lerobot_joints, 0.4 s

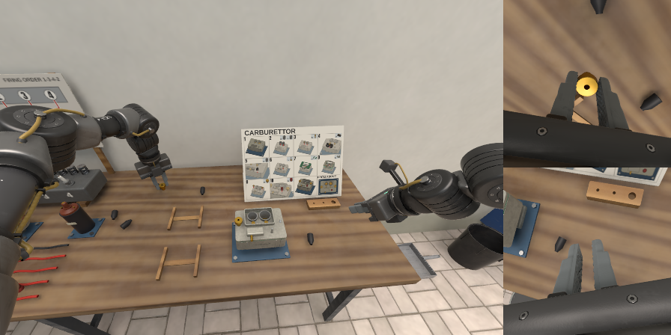R joints 110 56 -114 128 -48 -15 -59, 519 -249 1036, 46 34 -82, 59 -81 0, 14. L joints 99 33 -124 57 -69 21 -20, 633 431 940, 0 0 -100, 70 -72 0, 24. Torso joints 767. Base. Camera 135 10 1474, 77 9 -63, 12 -99 0
{"right_j1.pos": 109.9, "right_j2.pos": 55.6, "right_j3.pos": -114.0, "right_j4.pos": 127.9, "right_j5.pos": -48.0, "right_j6.pos": -15.1, "right_j7.pos": -58.7, "right_grip.pos": 12, "left_j1.pos": 98.7, "left_j2.pos": 33.2, "left_j3.pos": -123.6, "left_j4.pos": 57.0, "left_j5.pos": -69.0, "left_j6.pos": 21.4, "left_j7.pos": -20.3, "left_grip.pos": 22, "t1.pos": 767.5, "forward.pos": 0.0, "left.pos": 0.0, "turn_left.pos": 0.0}

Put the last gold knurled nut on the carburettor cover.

{"right_j1.pos": 109.8, "right_j2.pos": 55.7, "right_j3.pos": -114.0, "right_j4.pos": 128.0, "right_j5.pos": -47.9, "right_j6.pos": -15.3, "right_j7.pos": -58.8, "right_grip.pos": 12, "left_j1.pos": 99.7, "left_j2.pos": 33.6, "left_j3.pos": -121.9, "left_j4.pos": 59.0, "left_j5.pos": -71.0, "left_j6.pos": 20.4, "left_j7.pos": -17.9, "left_grip.pos": 0, "t1.pos": 768.4, "forward.pos": 0.0, "left.pos": 0.0, "turn_left.pos": 0.0}
